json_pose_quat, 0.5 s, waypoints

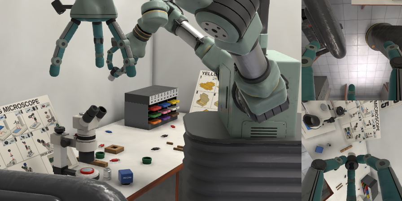R 432 -230 403, 52 -33 -79, 13 -89 45, 24, tips 0 -20 146, 18 9 146, -17 8 145. L 426 420 505, -1 0 -100, 0 -100 0, 142, tips 0 82 147, 71 -41 147, -71 -41 147. Base. Camera 317 1349 638, 0 -98 -21, -100 0 2
{"right": {"position": [0.432, -0.230, 0.403], "rotation": [0.206, 0.939, 0.122, 0.248], "gripper": 0.024, "thumb": [0.000, -0.020, 0.146], "index": [0.018, 0.009, 0.146], "middle": [-0.017, 0.008, 0.145]}, "left": {"position": [0.426, 0.420, 0.505], "rotation": [0.001, -1.000, 0.000, 0.005], "gripper": 0.142, "thumb": [0.000, 0.082, 0.147], "index": [0.071, -0.041, 0.147], "middle": [-0.071, -0.041, 0.147]}, "base": [0.000, 0.000, 0.000]}

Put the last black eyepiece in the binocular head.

{"right": {"position": [0.409, -0.113, 0.387], "rotation": [0.243, 0.919, 0.121, 0.287], "gripper": 0.009, "thumb": [0.000, -0.012, 0.142], "index": [0.008, 0.003, 0.141], "middle": [-0.007, 0.002, 0.140]}, "left": {"position": [0.426, 0.421, 0.505]}}
